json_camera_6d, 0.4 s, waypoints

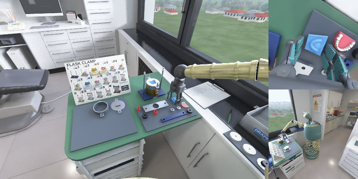R 288 70 885, 0 77 64, 50 55 -67, 60. Base. Head -5 40. Camera 657, 0 -76 -64
{"arm": {"position": [0.288, 0.070, 0.885], "rotation": [0.863, -0.324, 0.387, 0.505, 0.550, -0.665], "gripper": 0.060}, "base": [0.000, 0.000, 0.000], "head": [-0.091, 0.700]}

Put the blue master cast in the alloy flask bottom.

{"arm": {"position": [0.289, 0.071, 0.884], "rotation": [0.864, -0.327, 0.384, 0.504, 0.557, -0.660], "gripper": 0.039}, "base": [0.000, 0.000, 0.000], "head": [-0.093, 0.700]}
